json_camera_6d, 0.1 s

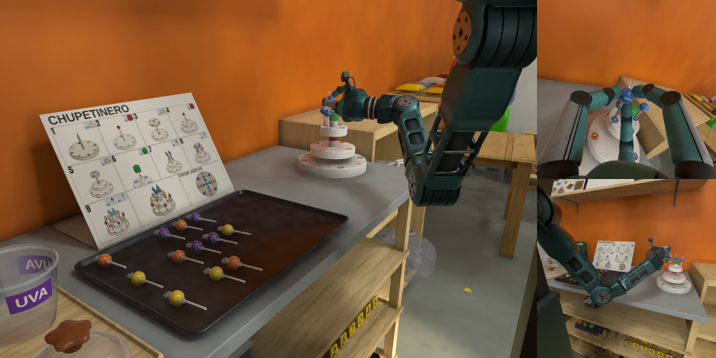R 189 -233 1234, -42 -29 86, 91 -10 41, 19, tips 0 -18 153, 16 9 152, -15 9 152. Base. Camera 1237, -1 -94 -33
{"arm": {"position": [0.189, -0.233, 1.234], "rotation": [0.032, -0.951, -0.307, 0.908, -0.100, 0.406], "gripper": 0.019, "thumb": [0.000, -0.018, 0.153], "index": [0.016, 0.009, 0.152], "middle": [-0.015, 0.009, 0.152]}, "base": [0.000, 0.000, 0.000]}

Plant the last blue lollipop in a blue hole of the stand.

{"arm": {"position": [0.223, -0.240, 1.265], "rotation": [0.098, -0.900, -0.424, 0.938, -0.059, 0.342], "gripper": 0.003, "thumb": [0.000, -0.008, 0.149], "index": [0.007, 0.000, 0.147], "middle": [-0.007, 0.002, 0.148]}, "base": [0.000, 0.000, 0.000]}
